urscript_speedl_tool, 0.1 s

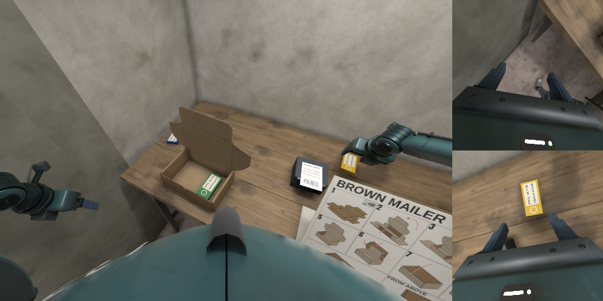R 502 502 418, 24 87 43, 86 2 -52, 85. L -453 506 223, -2 96 27, 100 0 7, 85. Base. Head 0 48. Camera 629, 0 74 67, 100 0 0

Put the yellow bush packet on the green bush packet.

speedl(in_tool([0.003, 0.059, 0.197, -0.07, 0.19, 0.08]), a=5) # right
rq_move(57) # right
speedl(in_tool([0.000, 0.000, 0.000, 0.00, 0.00, 0.00]), a=5) # left
rq_move(57) # left
set_base([0.000, 0.000, 0.00])
set_head([0.00, 0.00])
